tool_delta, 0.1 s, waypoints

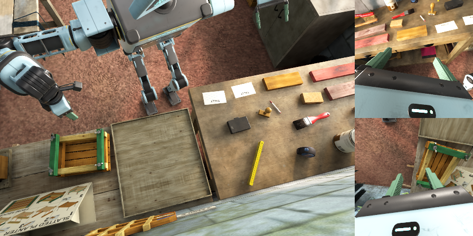R -375 733 282, 0 100 0, 57 0 -82, 60. L 484 781 765, 26 58 -78, -92 39 -2, 110. Base. Camera 964, 3 94 33, 100 -3 0

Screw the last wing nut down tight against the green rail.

done
